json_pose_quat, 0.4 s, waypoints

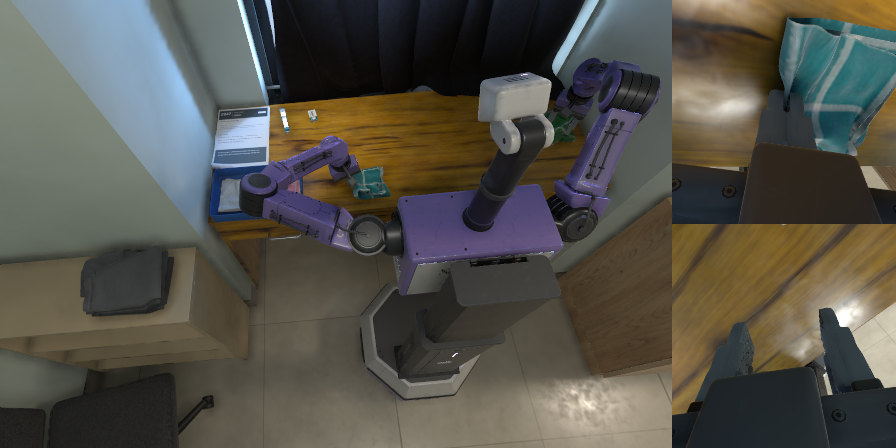R 494 -455 161, -1 0 -100, -57 -82 0, 56. L 435 244 29, 3 -29 -96, 15 -95 29, 3. Base. Camera -342 318 1179, 47 0 -88, -8 -100 -4
{"right": {"position": [0.494, -0.455, 0.161], "rotation": [0.000, -0.954, 0.301, 0.004], "gripper": 0.056}, "left": {"position": [0.435, 0.244, 0.029], "rotation": [0.145, 0.986, 0.077, 0.006], "gripper": 0.003}, "base": [0.000, 0.000, 0.000]}

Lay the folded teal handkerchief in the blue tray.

{"left": {"position": [0.429, 0.373, 0.063], "rotation": [0.387, 0.922, -0.002, 0.001], "gripper": 0.000}}
